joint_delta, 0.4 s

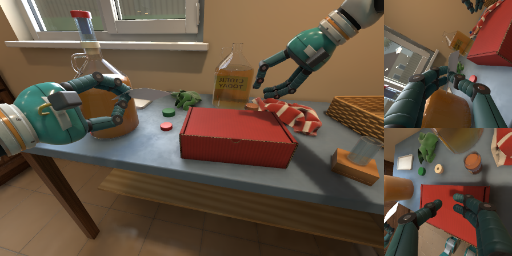R joints 59 20 -6 75 51 -91 110, 619 -86 166, 27 54 -80, 18 -84 -51, 20, tips 0 -20 145, 12 18 147, -12 17 146. L joints 6 59 -31 132 -46 -34 118, 454 217 181, 95 -31 -4, -18 -42 -89, 0, tips 0 6 144, 12 -6 146, -12 -6 146. Torso joints 473. Base. Head 12 32. Camera 196 19 286, 83 17 -53, 21 -98 0

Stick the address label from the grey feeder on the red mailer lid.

R499500500500501500499499t500500500i500500500m500500500 L750375330481693236237501t500491496i500509496m500507497 B500500500
